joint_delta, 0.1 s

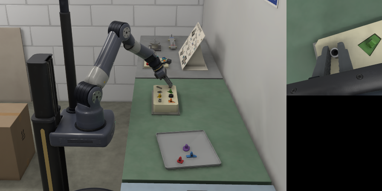R joints -55 48 75 137 -45 83, 485 422 79, 57 -1 -82, -1 -100 1, 16. Torso joints 526. Base. Camera 400 -1549 930, -4 90 -43, 100 4 0

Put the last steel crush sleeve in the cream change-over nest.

R500503502497503505484
